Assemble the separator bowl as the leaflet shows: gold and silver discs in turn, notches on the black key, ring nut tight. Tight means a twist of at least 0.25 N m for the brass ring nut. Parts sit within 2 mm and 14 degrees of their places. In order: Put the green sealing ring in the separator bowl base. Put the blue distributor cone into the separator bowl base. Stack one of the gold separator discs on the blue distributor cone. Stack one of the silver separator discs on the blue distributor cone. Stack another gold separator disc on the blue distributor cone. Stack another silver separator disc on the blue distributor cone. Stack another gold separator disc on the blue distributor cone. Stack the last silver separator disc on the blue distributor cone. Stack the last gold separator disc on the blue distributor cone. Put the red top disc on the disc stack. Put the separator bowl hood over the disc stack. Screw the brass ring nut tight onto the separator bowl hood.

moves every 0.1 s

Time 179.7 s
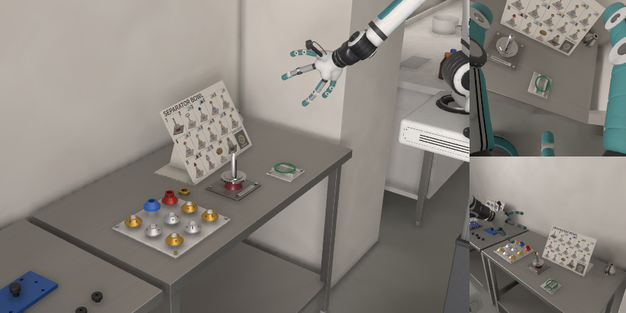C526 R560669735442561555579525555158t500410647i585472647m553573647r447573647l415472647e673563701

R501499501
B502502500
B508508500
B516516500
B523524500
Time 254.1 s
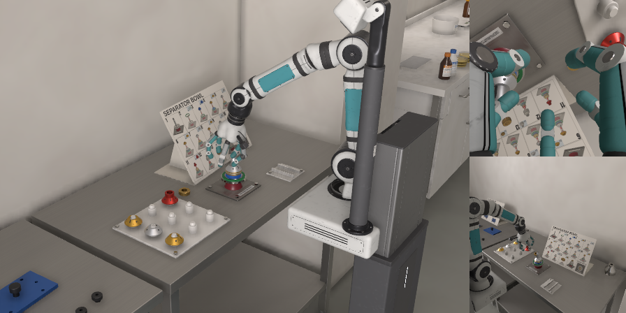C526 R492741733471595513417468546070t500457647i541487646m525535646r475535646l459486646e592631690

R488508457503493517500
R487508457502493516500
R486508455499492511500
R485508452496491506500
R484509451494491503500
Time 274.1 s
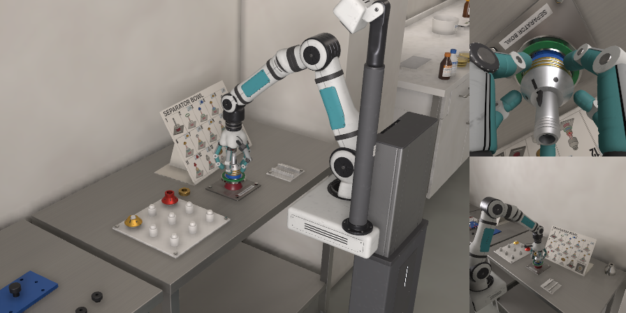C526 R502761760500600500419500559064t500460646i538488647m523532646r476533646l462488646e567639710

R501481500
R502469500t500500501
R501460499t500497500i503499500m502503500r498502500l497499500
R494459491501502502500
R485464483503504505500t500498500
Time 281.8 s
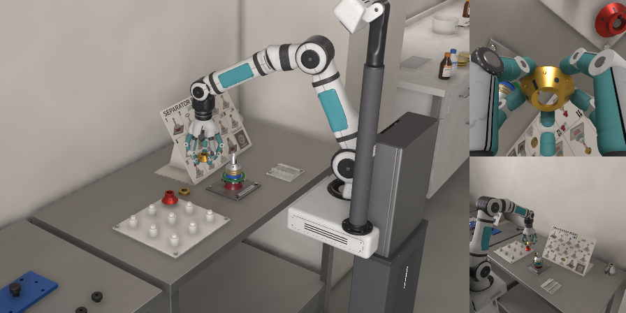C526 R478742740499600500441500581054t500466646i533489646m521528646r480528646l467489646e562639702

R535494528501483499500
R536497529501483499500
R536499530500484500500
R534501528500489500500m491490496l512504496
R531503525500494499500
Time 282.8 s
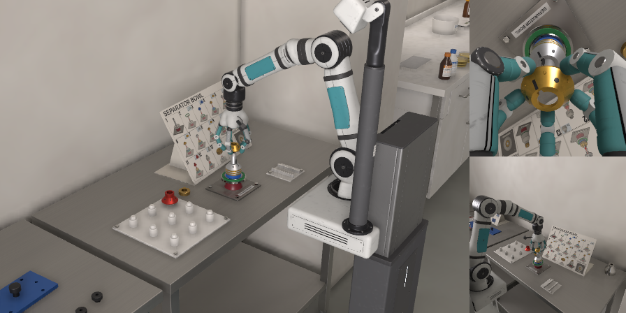C526 R502743760500600500420500560054t500466646i533489646m520528646r479528646l467489646e575635704

R501499500
Ri486505495m492489495r511489494
hold
R501502500500499500500
R501509500500497500500
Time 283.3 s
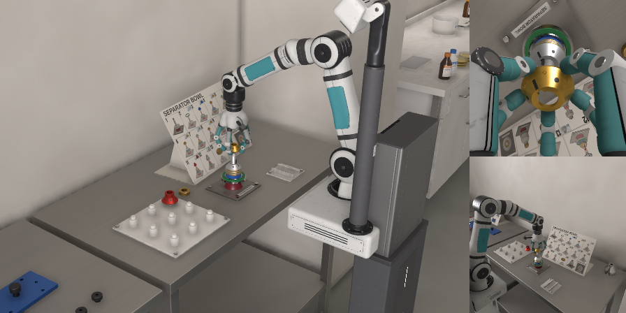C526 R502743760500600500420500560054t500466646i533489646m521528646r480528646l467489646e574635705

R501514500
R502516500500499500500
R502519500
R502522500
R501521500
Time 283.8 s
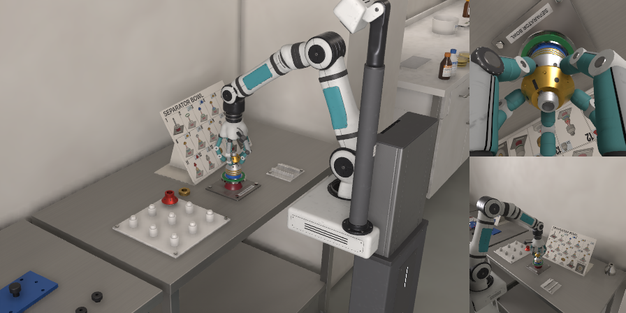C526 R502753760500600500419500558054t500466646i533489646m521528646r480528646l467489646e570637708

R501516500
R502512500
R502509500
R501506500t500505499i493503498m495495498r505494498l506502498
Rt500499500i499500500m500499500r500499500l501500500
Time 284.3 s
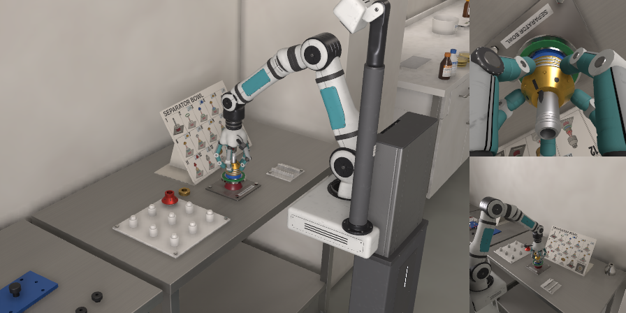C526 R502760760500600500419500558054t500465646i533489646m521528646r480528646l467489646e568638710

Ri501500500m500501500r500501500l499500500
Rm500501500r500501500
Rt500499500i501500500m500501500r500501500l499500500
Rm501501500l499500500
Rt500497500i503499500m502502500r499502500l497499500
Rl498499500
Rt500499500i502499500m501501500
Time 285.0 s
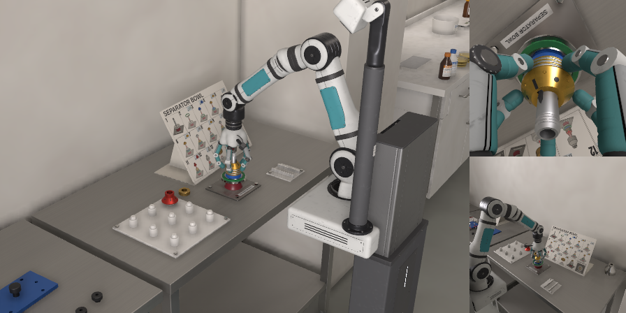C526 R502760760500600500419500558060t500462646i536488647m523531646r478531646l464488646e567638710

Rt500499500i502500500m500501500r499501500l499500500
Rt500499500m500501500r499501500l499500500
Ri501500500r499501500l498500500
Rr499501500
Rt500499500
hold
R502495500
R502488500
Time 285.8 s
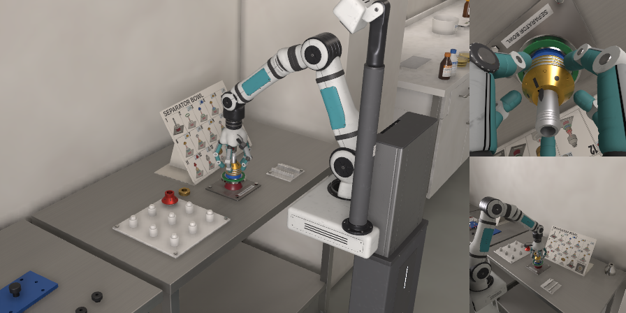C526 R502760760500600500419500558065t500460646i538488647m523532646r477533646l461488646e568638709

R501477500
R501466500
R497462496500501501500t500503500i498501500m499498500r501498500l502500500
R490463489500503502500t500502500i495501499m498497499r502496499l504501499
R483473482501506505500t500500501i499500500m500499500r500499500l501500500
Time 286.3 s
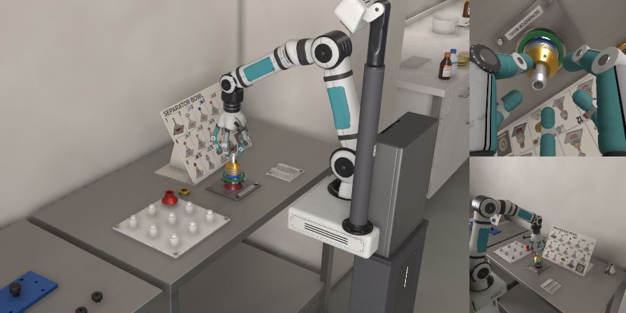C526 R498741757497600501421497561061t500461646i536488646m522531646r478531646l463488646e574635704

R479488478501510508500t500501500i498501500m499499500r501498500l502500500
R478499477501512510500t500505498i493502498m496494498r504494498l506502498
R478504477501513511500t500502500i499501500m499500500r501499500l501500500
R479506477500513512500t500500501i502499501m501501501r499501501l499500501
R479507477499513512500t500498501i504499501
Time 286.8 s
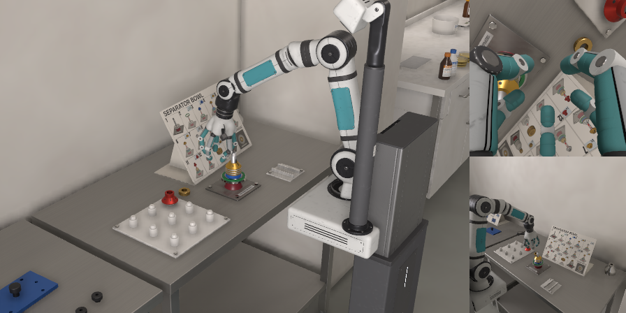C526 R485742744479598505439483578058t500463647i534489647m521530646r479529646l465489646e577634698

R479507478499513512500
R479507478499512512500
R479508478498512512500
R478509479498512512500
R478509480497512512500
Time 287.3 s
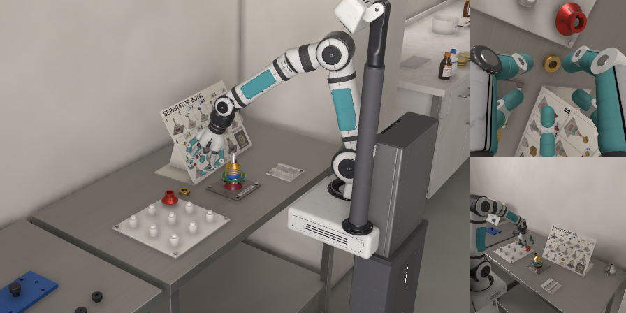C526 R471747732460591510465474590060t500462646i536489647m522531647r478530647l464488647e576634696

R478511480497512513500
R478513482497511512500
R478516484497508509500
R480516489498505506500
R486514495499502503500
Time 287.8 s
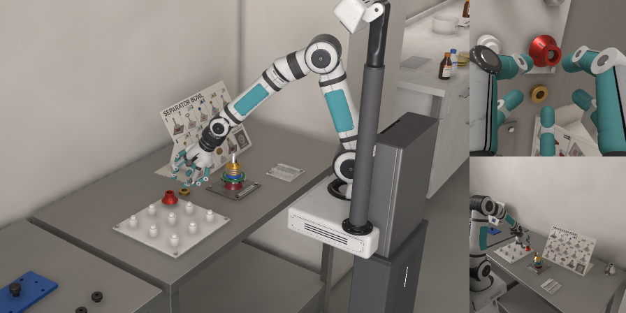C526 R458755724448584514484474595060t500462646i536489647m522531647r478530647l464488647e567636696

R493509499
hold
hold
hold
hold
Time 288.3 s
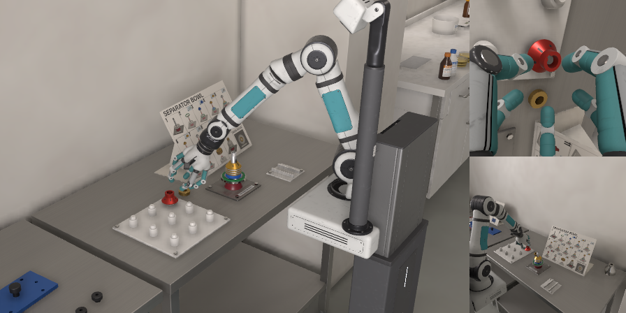C526 R457757724448584514484474595060t500462646i536489647m522531647r478530647l464488647e564637696

R497501502499500498500
R493503503499500495500
R491504503498500492500
R490503502497500488500t500501500i498500500m498498500r502498500l502501500
R489504503496500485500t500505500i495501500m497496500r504495500l505502500
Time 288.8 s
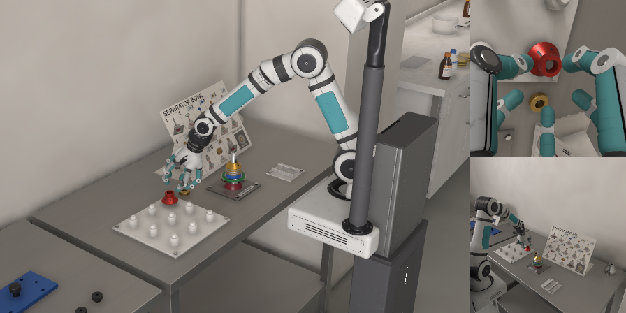C526 R452759725461592510480481596058t500463646i535489647m522530647r478530647l465489647e558640698

R488505503496500484500m497496500
R488507504496500484500t500505500i495502500m497495500r504495500l505502500
R489508503496500484500t500505500i496502500m497496500l505501500
R492509502496500484500t500503499i495502498m496495498r504495498l506502498
R494509502496500486500t500501500i499500500m499499500r501499500l502500500
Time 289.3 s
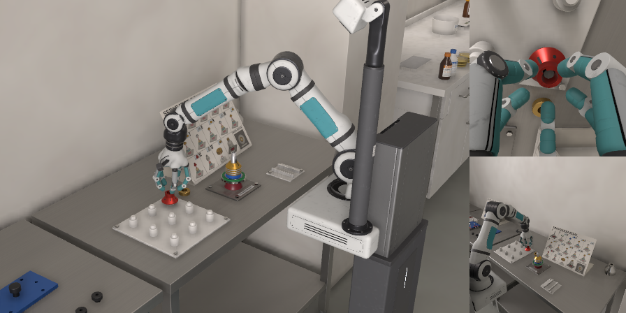C526 R447764726489599503477494597044t500470646i529491646m518524647r483524647l471491647e541651702

R496511502497500490500t500501500i498501499m498498499r501498499l502501499
R498514501498500493500t500505499i494502498m496494498r504494498l506502498
R500513500t500502500i499500500m499498500r501498500l502501500
R501510500t500504501i497501501m498497501r502497501l504501501
R501505500t500503501i495501502r501498502
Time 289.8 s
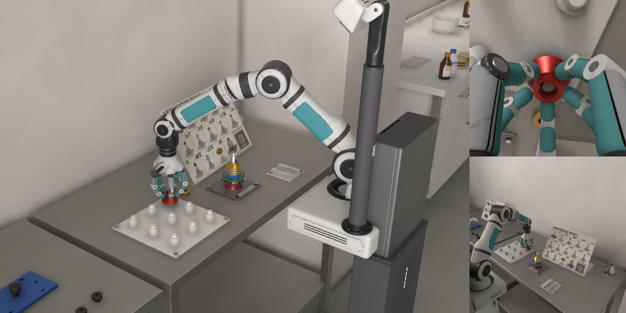C526 R446771727500600500476500597035t500473647i525492646m515520646r485520646l476492646e533659705

Rt500504501i495501501m498497501r502497501l503501501
Rt500505500i496501500m497496500r503496500l505501500
Rt500501499i498501499m499498499r502498498l502501499
Rt500505497i492503496m495494496r505493495l507502496
Rt500509495i486505492m491489492r509488492l513505492
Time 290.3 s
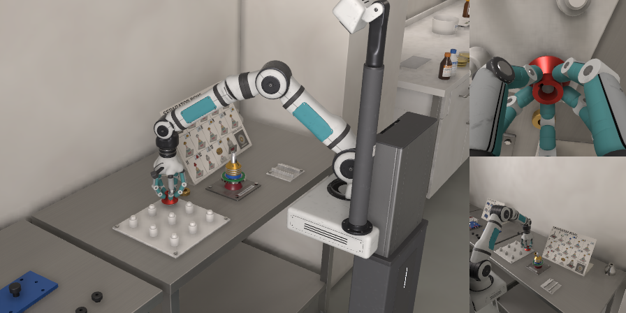C526 R446771727500600500476500597029t500477646i522492647m513518646r487517646l479493646e533659705

R502498501t500512494i482506490m489486490r511485490l517506490
R502491501m490487491l516506491
R502482500t500510495i484506491m491487492
R503472501
R506465503500498500500
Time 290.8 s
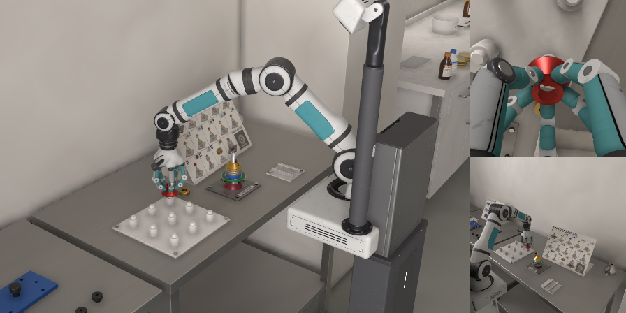C526 R447762727500600500476500597026t500479645i520493646m512517645r488517646l480493645e535656704

R516462510500493500500r510486491
R527462516500488500500
R535466520500484500500
R538471522500483500500
R540475524500482499500
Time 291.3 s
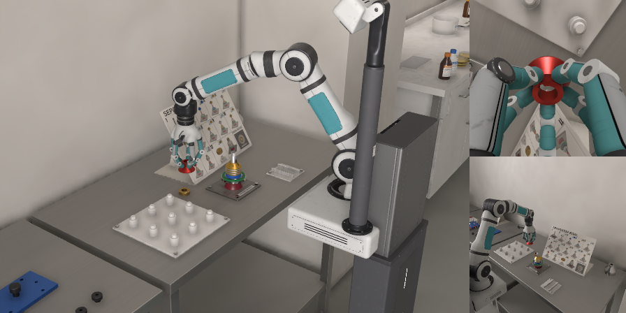C526 R463744737499600500451500587026t500479645i520493646m512517645r488517646l480493645e551645704

R541478525500482499500
R543481526500482499500
R544484526500482500500
R544488526500482500500
R544492526501483499500
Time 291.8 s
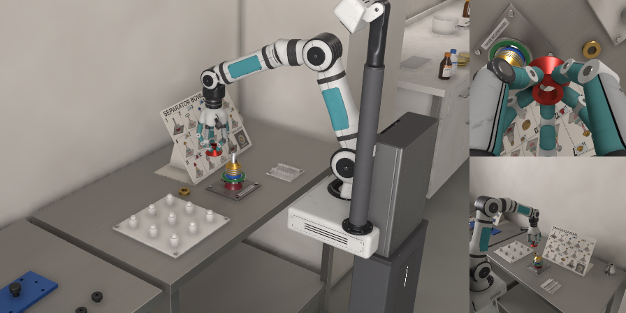C526 R484736750499600499426500568026t500479645i520493646m512517645r488517646l480493645e568637704

R542498525501486499500
R537502522500491499500
R528502516500495499500
R519502511
R510501505
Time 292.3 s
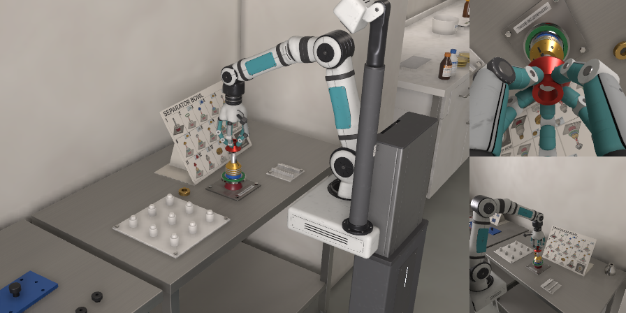C526 R502737760500600500417500555026t500479645i520493646m512517645r488517646l480493645e576635703

hold
hold
hold
hold
R501505501
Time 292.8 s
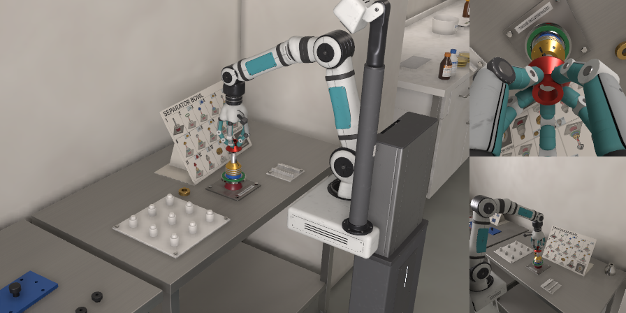C526 R502737760500600500417500555026t500479645i520493646m512517645r488517646l480493645e576635703

R501512501500499500500
R501516500
R501516500500499501500i484507491m492486492l515506492
R502519500
R502521500
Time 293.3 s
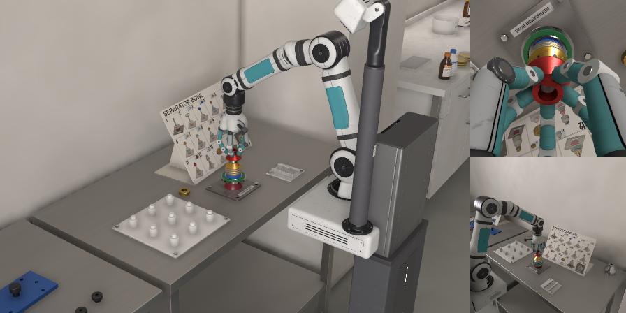C526 R502747760500600500416500554026t500479645i520493646m513517645r488517646l480493645e573636706

R501518500
R501513500
R502510500
R502508500t500507496i487505493m494490494r507489494l511505494
Rt500502499i496502498m498496498r502496498l504502498
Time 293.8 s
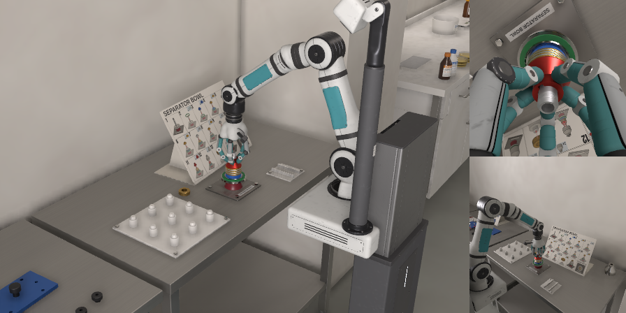C526 R502754760500600500416500554026t500479645i520493646m513517645r488517646l480493645e570637708

R501500500t500499500i501500500m500501500r500501500l499500500
Rr500501500
Rt500499500m500501500r500501500l499500500
Rt500499500i501500500m501501500r499501500
Rt500497500i503499500m502502500r498502500l497499500
Rt500497500i503499500m502502500r498503500
Rr498502500
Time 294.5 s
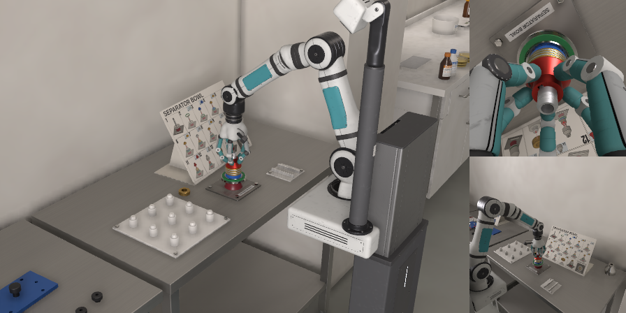C526 R502754760500600500416500554035t500474646i524491646m515520646r486520646l476492646e570637708

Rt500498500i502500500m502502500r498503500l498499500
Ri502500500m501502500l498499500
Rt500498501m501502501l498499501
hold
Ri501500501
hold
R502498500
R502492500
R501483500
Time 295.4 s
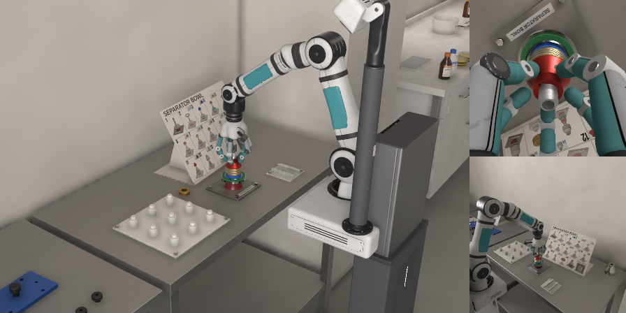C526 R502752760500600500416500554040t500471647i527491647m516523647r484522646l473491647e571637707

R501473500501500501500
R501468500503500503500t500499500i501500500m501502500r499502501l498500500
R501473500506500508500t500495500i505499500m503504500r497505501l495499500
R502482500509500512500t500492500i508497500m505507500r495507501l492498500
R501486501510500514500t500489500i510497500m506509500r493509500l490497500
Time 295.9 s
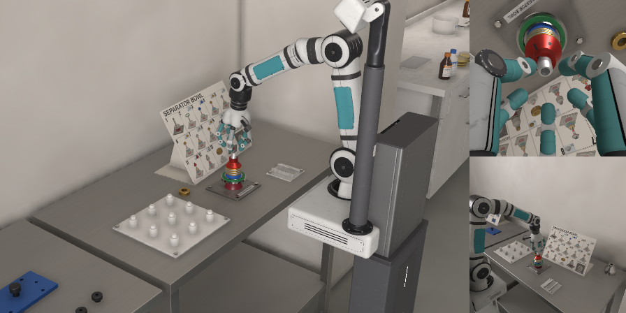C526 R501739761486598511417482553052t500466647i532490647m520527647r481527647l468490647e581633699

R499487502510500514500t500489500i511496500m507510500r493509500l489496500
R499487502510500514500t500489500i512496500m507510500r492510500l488496500
R498487502510500514500t500489500i512496500m508510500r493510500l488496500
R498489503510500512500t500488500i512496500m507510500r493510500l488496500
R498491503508500511500t500490500i510497500m506508500r494508500l490497500
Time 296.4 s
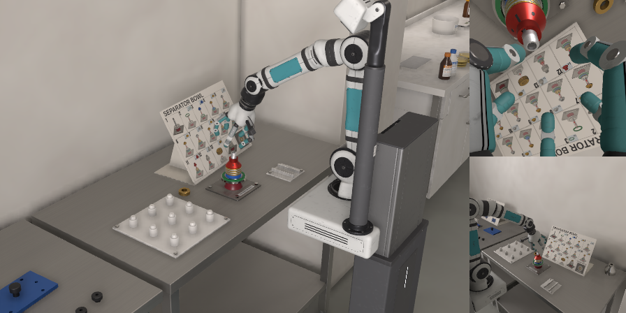C526 R499732762463588529425453547086t500448647i548484647m530541647r470541647l452484647e594631690

R498492503506500508500
R498492503504500505500
hold
R500498501
hold
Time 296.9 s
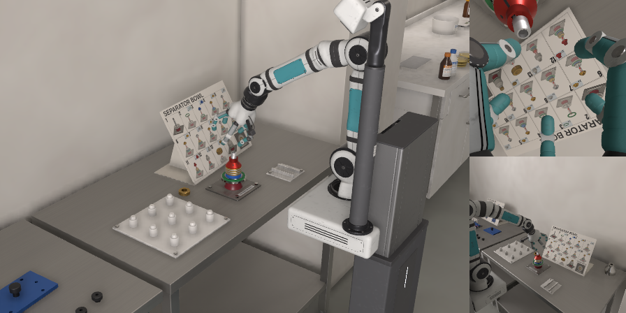C526 R498730763457584533428446544095t500444647i553483647m532545647r467545647l447483647e597631687

hold
B500499500
B500493500
B500481500
B500467500
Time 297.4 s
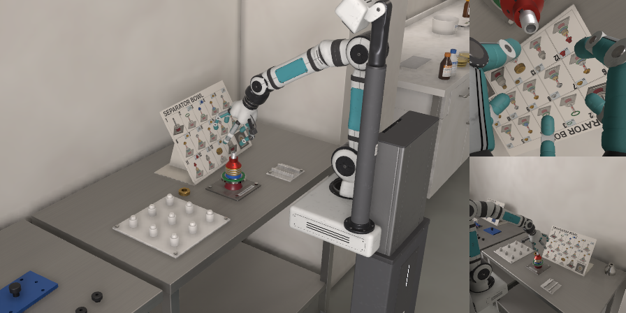C526 R500730767457584533428446544095t500444647i553483647m532545647r467545647l447483647e599631690

B500455501
B500447501
B500442501
B500440501
B500441501
